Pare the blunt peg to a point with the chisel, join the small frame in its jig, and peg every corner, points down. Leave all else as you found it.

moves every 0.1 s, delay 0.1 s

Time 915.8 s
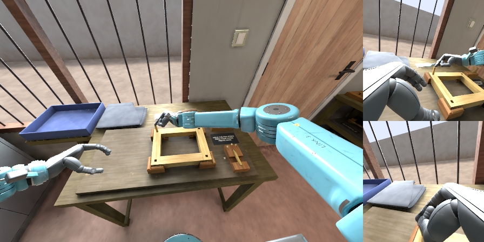C543 R466612366423563493490499599000t521544580i518546624m506544574e565558312 L430598305581558508510500401056t515489624i521418626m504418626e364536222 E491543

R502523500
R499502502500500500500
Ri495520504
Ri496518503
Ri498507501
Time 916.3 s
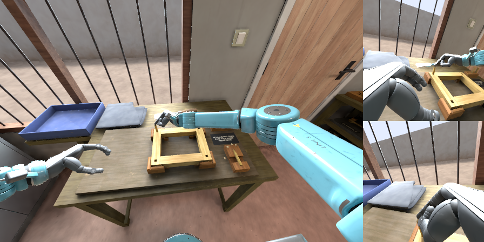C543 R466612366422562493490499600000t521544580i516557627m506544574e565559311 L430598305581558508510500401056t515489624i521418626m504418626e364536222 E491543

Ri501494499
Ri501491498
Ri501492498
R500497500i501495499
R500492499i501496499
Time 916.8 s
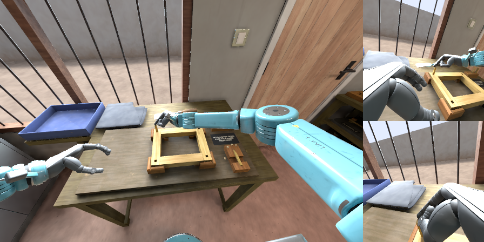C543 R466613366422563493490499600000t521544580i516554626m506544574e565559311 L430598305581558508510500401056t515489624i521418626m504418626e364536222 E491543

R501494500499500499500i501494498
R501500500499501498500i501496499
R500503500499500498500
R499503499
hold
